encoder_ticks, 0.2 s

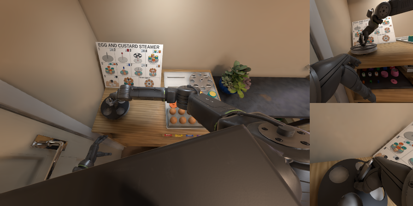R joints 52 7 -81 78 35 -46 58, 497 154 53, -14 32 -94, 90 44 1, 20, tips 12 23 104, 20 55 105, 5 57 105, -9 36 47, -18 35 43. L joints -53 25 7 120 92 -18 -38, 265 218 8, 27 -57 -78, -96 -9 -27, 81, tips 13 10 103, 18 -89 104, 3 -90 105, -11 -90 102, -24 -88 86. Torso joints 799. Base. Head -15 60. Camera 117 -16 632, 48 -13 -87, -26 -97 0
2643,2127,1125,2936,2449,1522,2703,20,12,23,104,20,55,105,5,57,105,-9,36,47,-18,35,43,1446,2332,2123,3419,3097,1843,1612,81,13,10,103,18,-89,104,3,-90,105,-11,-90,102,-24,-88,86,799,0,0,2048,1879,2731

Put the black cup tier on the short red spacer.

2643,2127,1125,2935,2448,1522,2704,26,12,20,105,20,58,105,5,60,105,-9,35,47,-18,34,43,1446,2332,2122,3418,3097,1843,1612,81,13,10,103,18,-89,104,3,-90,105,-11,-90,102,-24,-88,86,799,0,0,2048,1879,2731
